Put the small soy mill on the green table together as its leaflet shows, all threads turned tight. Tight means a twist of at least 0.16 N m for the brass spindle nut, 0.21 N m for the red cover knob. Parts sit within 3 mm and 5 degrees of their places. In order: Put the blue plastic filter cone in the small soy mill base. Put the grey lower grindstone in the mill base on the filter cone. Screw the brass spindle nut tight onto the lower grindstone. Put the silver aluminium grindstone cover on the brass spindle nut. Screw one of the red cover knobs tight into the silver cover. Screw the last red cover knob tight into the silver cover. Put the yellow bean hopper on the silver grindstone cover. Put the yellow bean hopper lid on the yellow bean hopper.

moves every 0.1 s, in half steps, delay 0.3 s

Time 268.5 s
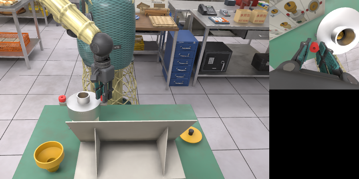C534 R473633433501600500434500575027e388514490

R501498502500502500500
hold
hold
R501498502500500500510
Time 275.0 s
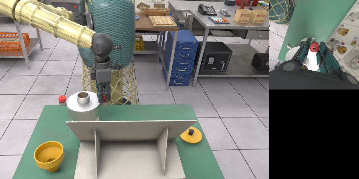C534 R473634433500600501511501401027e365545475

R504498499498608501500e522460516
R504498499498610501500
R504498499498608501500e527456521
R504498499498610501500
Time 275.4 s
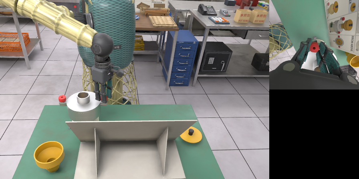C534 R473634433500600501437500422027e369537478

R503498497498610501500e536452522
R503498497499610503500e539452524
R501498497499612503500
R502498499499614503500e552444532
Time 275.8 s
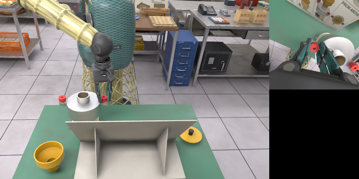C534 R473634433500600501400500494027e375528482

R502498499499614503500
R502498499499612503500e563444535
R502498499499580503500
R502498499499536503500
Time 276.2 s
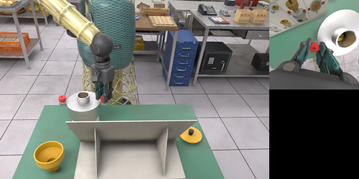C534 R473634433501600501429500571027e386516489

hold
hold
R500498500500498500510
R502500499500490500509
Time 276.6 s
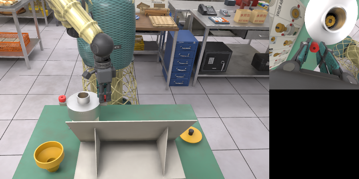C534 R473634433500600500470500595027e392511492

R502500499500452500500e469526482
R500502500500408500500
R497502499500388500500e441554466
R500500500500386500500e443556465
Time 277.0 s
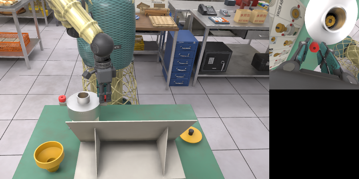C534 R474634433500600500463500593036e390513491

R501500502502388499500
R501500502502390499500e458552471
R502500499500390500500
R500500500500390500500e468548476
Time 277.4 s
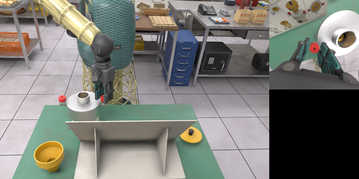C534 R474634433500600500407500536036e378525484

R501500502500390500500
R500500500502392499500e473546479
R502500499502392499500
R502500499500394500500e480542483
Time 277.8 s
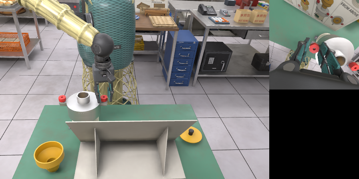C534 R473634433500600500411500455036e371535479

R501500502500396500500
R501500502500396500500e483536486
R502500499500394500500
R500500500502394499500e486534488
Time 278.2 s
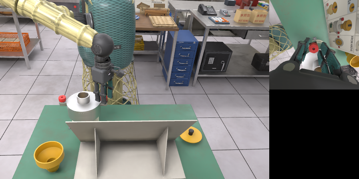C534 R473634433500600500471500404036e366544475

R501500502502396499500
R500500500500396500500e488530489
R503500501500396500500
R500500500500396500500e489528491
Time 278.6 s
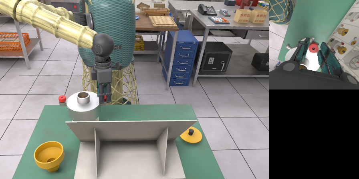C534 R473634433500600500547500412036e363550473

R500500500502394499500
R500498500502394499500e491530490
R503498501500396500500
R501500502500396500500e493526492
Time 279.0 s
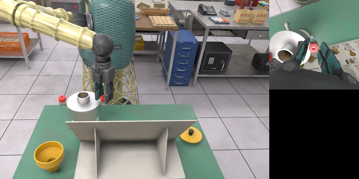C534 R473634433500600500596500471036e361556470

R501500502500396500500
R500500500502412499500
R500500500500452500500e497514497
hold
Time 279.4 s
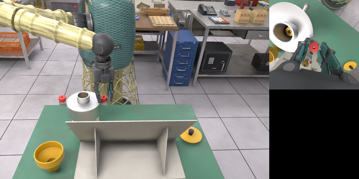C534 R473633433500600500588500548036e360562469

hold
hold
R503500501500500500464
hold
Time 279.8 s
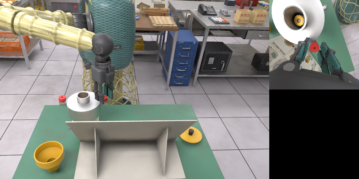C534 R473633433500600500569500573036e359563468

hold
hold
R500500500500516500500
R500500500500558500500
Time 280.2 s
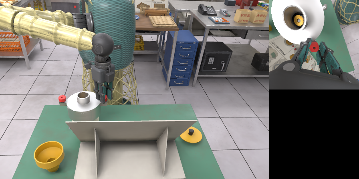C534 R473634433500600500569500573027e360563468

R500500500500590500500e506478506
R500500500500602500500e506482505
R503500501500606500500
R503500501500606500500e509476508
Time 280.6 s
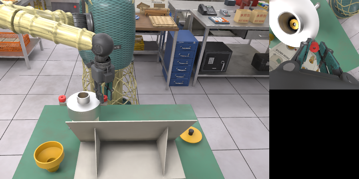C534 R473634433500600500591500542027e360560469

R503500501498604501500
R503500501498604501500e509476508
R503500501500606500500
R504500501500604500500e511474507
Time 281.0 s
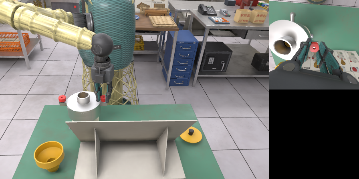C534 R473634433500600500594500465027e361555471

R504500501500604500500
R504500501500606500500e514470510
R504500501500606500500
R504500499498604501500e516468512
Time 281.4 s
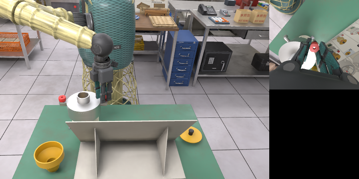C534 R473634433500600500541500409027e363549473

R504500499498604501500
R504500499498606501500e521464512
R506500498498606501500
R504500499498608501500e524460516
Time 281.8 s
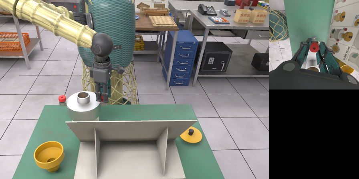C534 R473634433500600500464500407027e366542476

R504500499498610501500
R504500499498610501500e531456520
R504500499498610501500
R504500499498612501500e539452526
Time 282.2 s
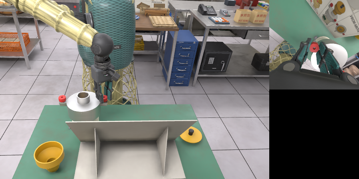C534 R473634433500600501408500461027e371534479

R504500499498614501500
R504498499498614501500e549446529
R502498499499616503500
R502498499500616500500e561446534
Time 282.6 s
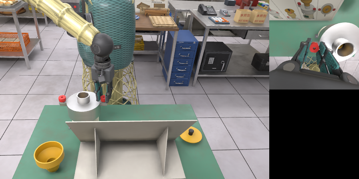C534 R473634433500600500409500542027e379523485

R504498499498588501500
R504498499498542501500
hold
hold
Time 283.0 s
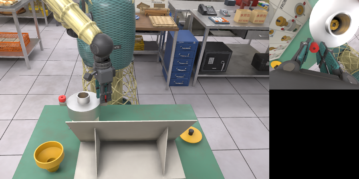C534 R473634433500600500464500593027e390513491

R502498499500502500510
R504498501500500500509
Re497502499
hold
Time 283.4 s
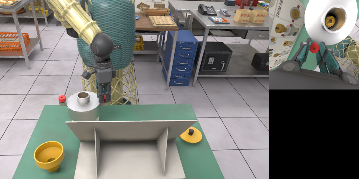C534 R473634433500600500469500595027e391512492

hold
R500500500
hold
hold
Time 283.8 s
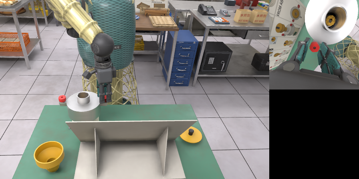C534 R474634433500600500469500595036e391512491

R500470500500490500500
R498440501500476500500e469496516
R490424501500456500500e445504513
R475430499500436500503e431516507
R455454495500426500500e419530502
R440476495502422499505e412542500
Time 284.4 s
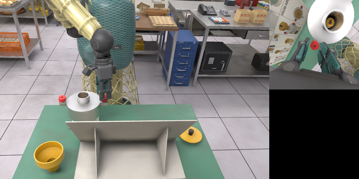C534 R473625433500600500457500590036e384512494

R430490497503422501500e410548499
R425498496501424502503e410550500
R424502496500424500500e411554504
R422504497500424500503e413556508
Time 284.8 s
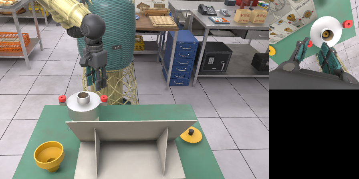C534 R463616432501600500416500554042e366520494

R419506496501424502500e418558511
R423510494501424502500e424558513
R430514497501428502500e433558512
R439516498501434502500e441552512
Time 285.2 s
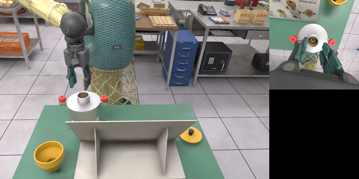C534 R446617431501600500400501499048e346533496

R460526498501448502500
R481534500501466502503
R496524501501484502500
R501506502500494500500
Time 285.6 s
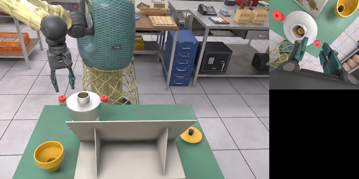C534 R431620430500600500414500450048e334544498

hold
hold
R502500499
hold
